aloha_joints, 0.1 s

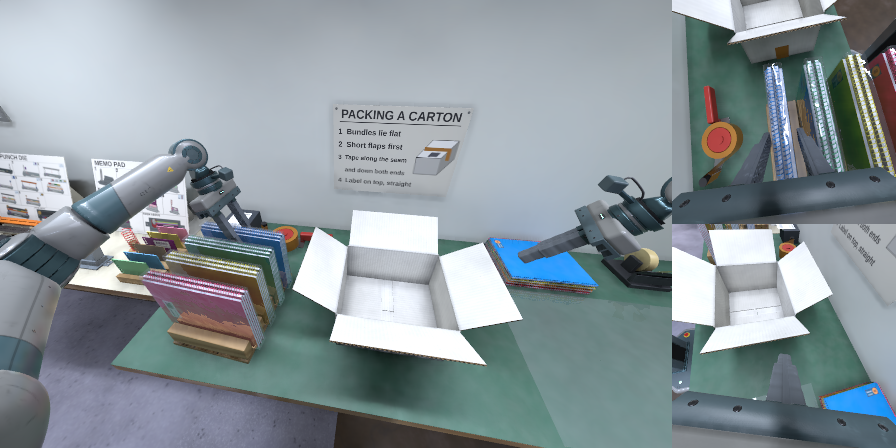R joints 50 56 -21 97 -85 98 -39, 614 -371 242, 20 54 -82, 94 -34 0, 0. L joints 70 55 -55 90 -84 99 -61, 622 361 193, -2 -34 -94, -100 6 0, 48. Torso joints 698. Base. Camera 142 14 638, 79 13 -59, 16 -99 0
[1.226, 0.967, -0.961, 1.563, -1.458, 1.722, -1.057, 0.37, 0.877, 0.970, -0.371, 1.691, -1.490, 1.718, -0.673, 0.00, 0.698, 0.000, 0.000, 0.000]

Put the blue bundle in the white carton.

[1.222, 0.966, -0.962, 1.566, -1.459, 1.719, -1.055, 0.06, 0.877, 0.970, -0.371, 1.692, -1.491, 1.719, -0.673, 0.00, 0.698, 0.000, 0.000, 0.000]
